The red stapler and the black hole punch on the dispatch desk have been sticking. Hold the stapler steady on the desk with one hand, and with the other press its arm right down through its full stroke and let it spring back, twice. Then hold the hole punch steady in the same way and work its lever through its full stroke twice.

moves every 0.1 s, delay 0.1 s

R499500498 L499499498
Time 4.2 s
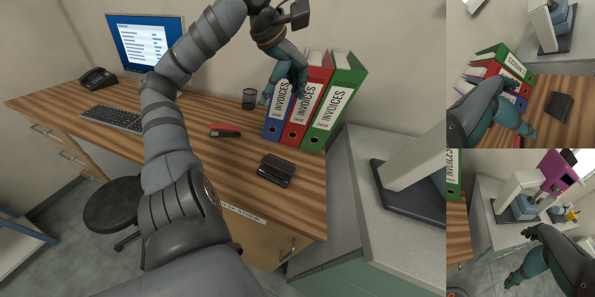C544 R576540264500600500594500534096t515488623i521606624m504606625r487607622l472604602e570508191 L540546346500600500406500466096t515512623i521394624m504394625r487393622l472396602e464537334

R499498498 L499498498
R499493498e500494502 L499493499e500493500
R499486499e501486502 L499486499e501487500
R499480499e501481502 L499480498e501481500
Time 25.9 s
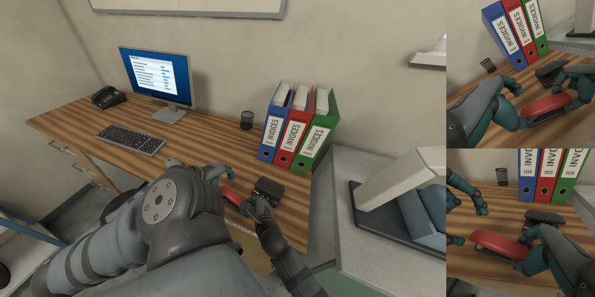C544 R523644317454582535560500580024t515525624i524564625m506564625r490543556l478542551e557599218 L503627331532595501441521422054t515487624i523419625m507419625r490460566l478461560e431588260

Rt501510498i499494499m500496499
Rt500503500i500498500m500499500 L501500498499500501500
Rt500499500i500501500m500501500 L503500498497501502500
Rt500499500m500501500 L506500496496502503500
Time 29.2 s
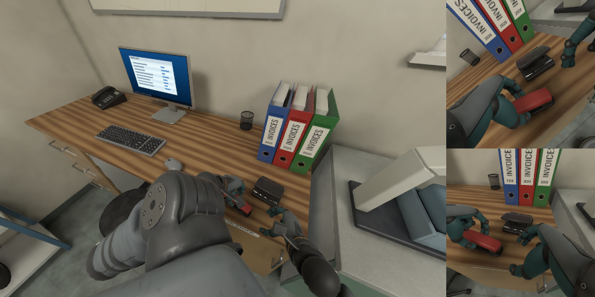C544 R538633300454582534560500580050t515514625i524579626m506579626r490540566l479539560e570595200 L513639323511599492438500422034t515478625i523429625m506429625r490460566l478461560e440600268

Lt500499500i501500500m500501500
Lt501493498i500502499m500504498r500500499l501500499
Lt501486497i499506499m500508498r500500497l501500497
Lt501483496i499509498m500509497
Lr500500497
L498498501500499500500t501483496i499509498m499510497r500500497l501500497
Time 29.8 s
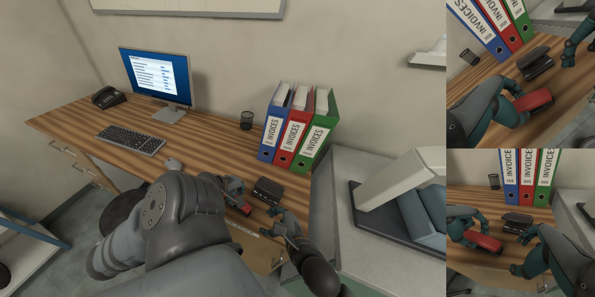C544 R538633300454582534560500580050t515514625i524579626m506579626r490540566l479539560e570595200 L513639323511599491438500422031t515476624i523430625m507430625r490460564l479461557e440600268

L492494511500495500500r500500497
L485489523500491500500i499508498r500500497
L481491535500488500500m500509497r500500497l500500498
L480495544500485499500
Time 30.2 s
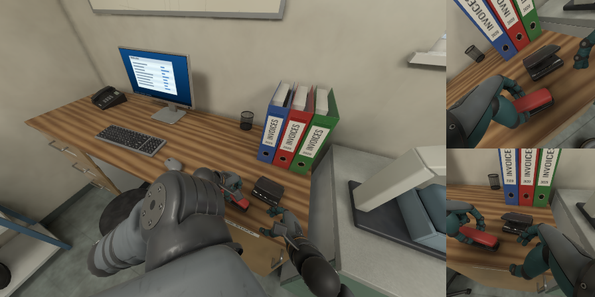C544 R538633300454582534560500580050t515514625i524579626m506579626r490540566l479539560e570595200 L509636331512599492446500416031t515476624i523430625m506431625r491460560l479461554e440600273

L483498548501484500500
L487498549501485500500r499499498l500499498
L491498549501485500500
L494498550501485500500
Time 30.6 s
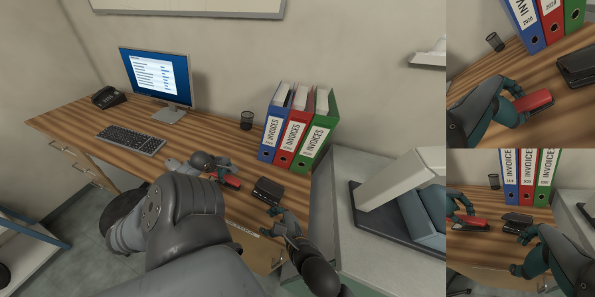C544 R538633299454582534560500580050t515514625i524579626m506579626r490540566l479539560e570595199 L503636350513599494464500407031t515476624i523431625m507431625r491460558l479460553e443603281

L498499550501486500500r500498499l500499499
L501499550501487501500
L504498551501487501500
L506499548501488500500
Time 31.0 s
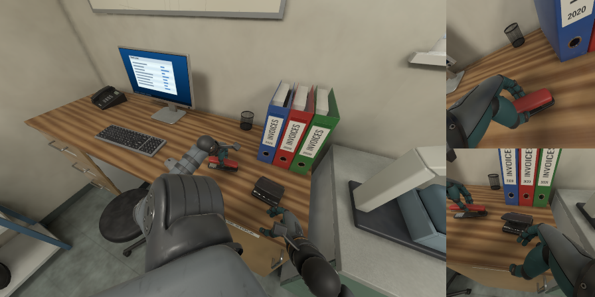C544 R538633299454582534560500580050t515514625i524579626m506579626r490540566l479539560e570595199 L502636375514599498487500401031t515476624i523431625m507431625r490458556l478459551e455604301

L505504538501491500500
L504508525501494500500
L503506512501497500500
L501501502
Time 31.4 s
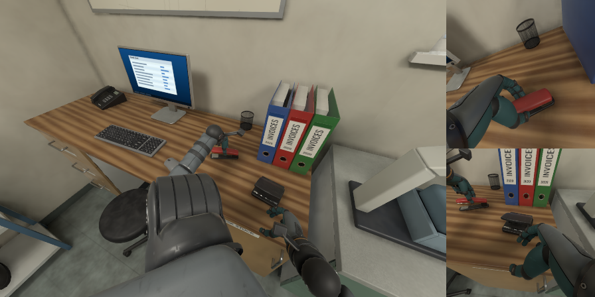C544 R538633299454582534560500580050t515514625i524579626m506579626r490540566l479539560e570595199 L504638390514599499499499400031t515476624i523431625m507431625r490458556l478459551e461603309

hold
hold
hold
hold
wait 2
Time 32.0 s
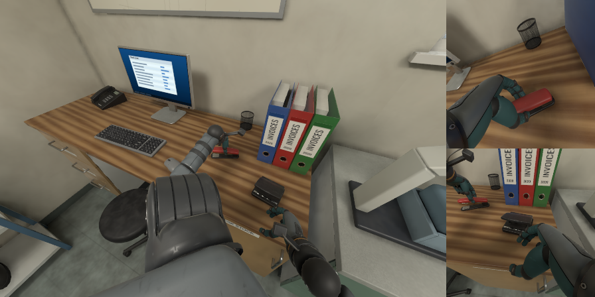C544 R538633299454582534560500580050t515514625i524579626m506579626r490540566l479539560e570595199 L505639391514599500500500400031t515476624i523431625m507431625r490458556l478459551e462603310

L500499498
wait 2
R501492503t500505500i500495500m500494500 L500500498t501491498i500504499m500504499
R502486508501499499500 Lt501500500i500501500m500501500
R503486510502497497500t500505500i500494500m500494500 Lt500501500i500499500m500499500
R503489510504495494500t500505500i500494500m500494500 L500497497t500502500i500498500m500499500
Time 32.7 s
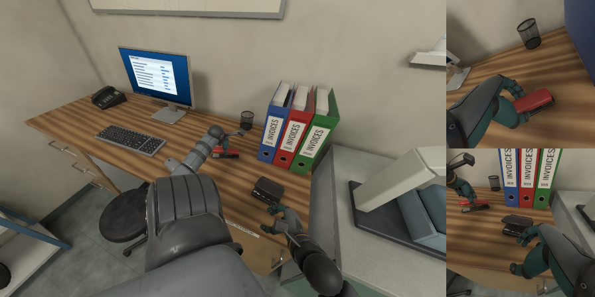C544 R539629302455582534559498581042t515518625i524575626m506574626r490540566l479539560e571593202 L505639391514599500500500400033t515477624i524430625m507430625r490458556l478459551e462603310

R503491510505495493500t500505500i500494500m500494500 L501486491t500502500i500498500m500498500
R502492510504494493500t500505500i500494500m500494500 L503475484t500503500i500497500m500497500
R502492511504494493500t500505500i500494500m500494500 L506475478499504496500t500508500i500492500m500491500r500501504l500500502
R503493512505494493500t500505500i500494500m500494500 L508481475497509492500t500513500i500487500m500487500l500501503
